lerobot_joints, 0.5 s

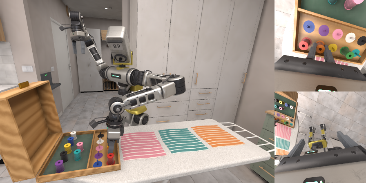R joints 163 25 -118 82 -28 109 -129, 316 -129 1338, 0 0 -100, 0 -100 0, 110. L joints 104 72 -117 105 92 -67 -3, 430 351 913, 12 -9 -99, -57 -82 1, 25. Torso joints 419. Base. Camera 708 748 1310, -72 -64 -26, -67 74 2
{"right_j1.pos": 162.7, "right_j2.pos": 24.7, "right_j3.pos": -118.2, "right_j4.pos": 82.1, "right_j5.pos": -28.5, "right_j6.pos": 109.1, "right_j7.pos": -128.8, "right_grip.pos": 100, "left_j1.pos": 104.2, "left_j2.pos": 71.9, "left_j3.pos": -117.2, "left_j4.pos": 104.8, "left_j5.pos": 91.7, "left_j6.pos": -67.3, "left_j7.pos": -3.3, "left_grip.pos": 23, "t1.pos": 419.2, "forward.pos": 0.0, "left.pos": 0.0, "turn_left.pos": 0.0}

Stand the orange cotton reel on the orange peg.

{"right_j1.pos": 162.7, "right_j2.pos": 24.7, "right_j3.pos": -118.2, "right_j4.pos": 82.1, "right_j5.pos": -28.4, "right_j6.pos": 109.1, "right_j7.pos": -128.8, "right_grip.pos": 100, "left_j1.pos": 104.1, "left_j2.pos": 71.9, "left_j3.pos": -117.3, "left_j4.pos": 104.8, "left_j5.pos": 91.5, "left_j6.pos": -67.1, "left_j7.pos": -3.1, "left_grip.pos": 37, "t1.pos": 419.2, "forward.pos": 0.0, "left.pos": 0.0, "turn_left.pos": 0.0}
